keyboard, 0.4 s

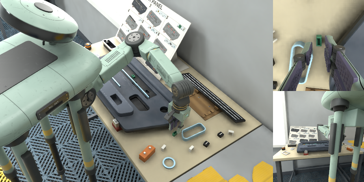R 185 1026 830, 0 100 1, -67 -1 74, 24. Base. Camera 1903, 0 69 72, 100 0 0

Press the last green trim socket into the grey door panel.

> f3
